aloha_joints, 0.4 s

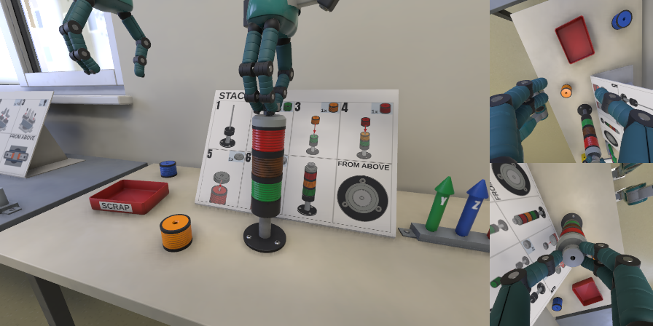R joints 125 26 -79 73 104 -90 -90, 501 82 245, 0 1 -100, -96 29 0, 21, tips 0 -19 145, 12 18 146, -12 19 147. L joints 110 87 -69 93 -76 101 14, 504 366 303, 0 0 -100, 95 -32 0, 64, tips 0 41 146, 12 -40 146, -12 -40 146. Torso joints 413. Base. Head 17 19. Camera 189 27 256, 90 28 -32, 29 -96 0
[1.922, 1.525, -1.203, 1.620, -1.319, 1.771, 0.250, 0.50, 0.000, 0.041, 0.146, 0.012, -0.040, 0.146, -0.012, -0.040, 0.146, 2.187, 0.454, -1.384, 1.267, 1.815, -1.576, -1.568, 0.17, 0.000, -0.019, 0.145, 0.012, 0.018, 0.146, -0.012, 0.019, 0.147, 0.413, 0.000, 0.000, 0.000, 0.297, 0.330]

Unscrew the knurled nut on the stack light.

[1.925, 1.526, -1.201, 1.620, -1.318, 1.774, 0.251, 0.51, 0.000, 0.041, 0.146, 0.012, -0.040, 0.146, -0.012, -0.040, 0.146, 2.163, 0.441, -1.335, 1.258, 1.774, -1.612, -2.470, 0.05, 0.000, -0.007, 0.141, 0.012, 0.009, 0.143, -0.012, 0.007, 0.143, 0.413, 0.000, 0.000, 0.000, 0.298, 0.330]
